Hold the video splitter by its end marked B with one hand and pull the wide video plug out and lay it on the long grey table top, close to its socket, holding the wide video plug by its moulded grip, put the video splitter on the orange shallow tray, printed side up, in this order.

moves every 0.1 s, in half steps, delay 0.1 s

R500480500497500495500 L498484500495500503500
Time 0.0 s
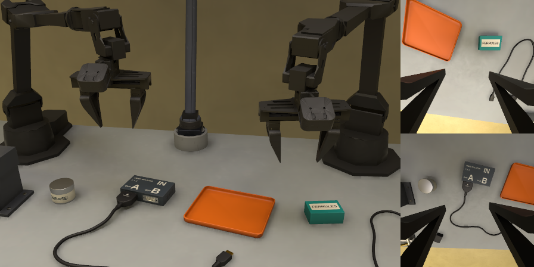C524 R457579434499600501600501490066 L544587408501600501600499490066

R500486500 L494486501495504503500
R502492500499502496500 L487486506493512507500
R504502503501506496500 L476488514491522509500
R503512505503508496500 L464490523486532512500
R503524505505510495500 L455486532483540516500
R504534503507512495500 L450482535481544517500
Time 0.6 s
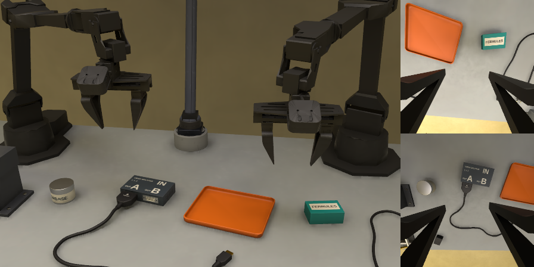C524 R457581434500600502599500487066 L540590411498600498597501476066

R504540503507512495500 L448480537479546519500
R504544501509514495500 L446480538479546519500
R504546503509514497500 L446482538481546521500
R504546503509514497500 L446482538481546521500
R504548503509514497500 L446482538481546519500
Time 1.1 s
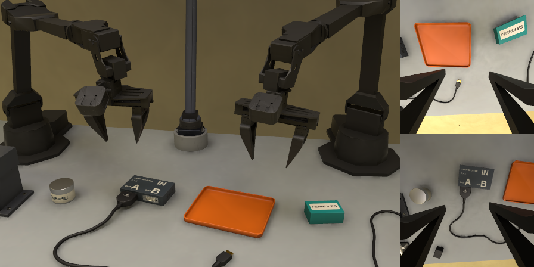C524 R458590435502600508598499479066 L530592417487599491585506447066

R504548501511514496500 L446482538481546519500
R504548501511514496500 L446482538481546519500
R504548501511516496500 L446482538481546521500
R504546501511516496500 L448482539481546521500
R502544500509516495500 L448482539481546521500
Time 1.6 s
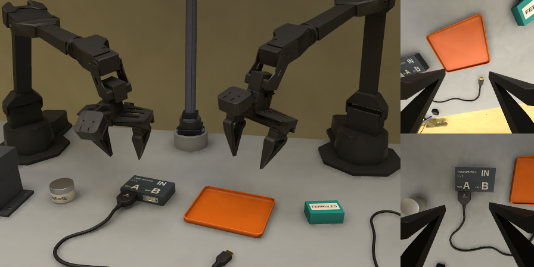C524 R459599435505599514596499470066 L519595424475596488563507423066

R502540500509514497500 L446482538481546521500
R500536500507512497500 L446480536481546521500
R502530500 L446482536483546520500
R502524500 L446484536483546520500
R502516500 L444488536483546520500
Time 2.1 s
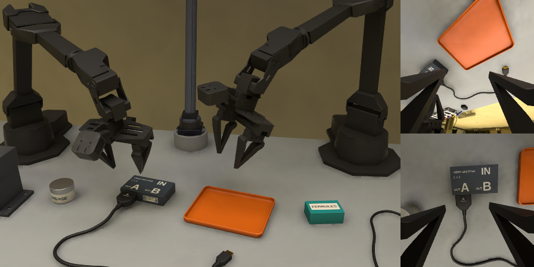C524 R459607436507598518593500464066 L510596430462592488535503406066

R500510500 L444496536483546520500
L444504536485546518500
L446512536485544516500
L448520535486544514500
L448524535486544514500
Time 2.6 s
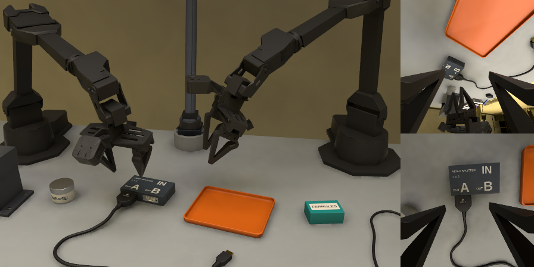C524 R459608436508598518593500464066 L499597437450586493504494400066

L449528533486544514500
L451528531488544514500
L453530527488542512500
L458528524490538513500
L463524517490532511500
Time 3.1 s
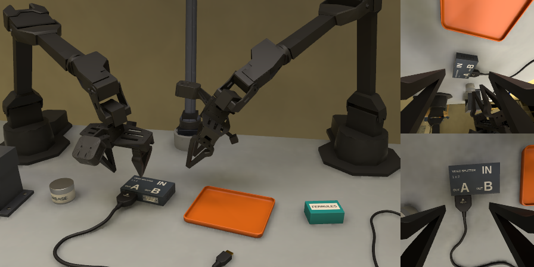C524 R459608436508598518593500464066 L491604442443582502475484405066

L468516509492524511500
L473506504495516509500
L478500501
L480494499497504506500
L484490498
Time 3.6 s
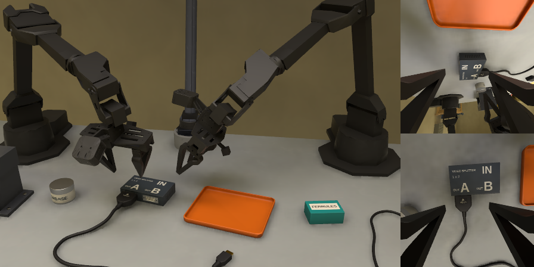C524 R459608436507598518593500464066 L488608444441580507464481409066

hold
hold
L486486498
R498498498498500498500 L478494499497502506500
R494500497495500495500 L465504501495504507500
R492508497 L453514503493506509500
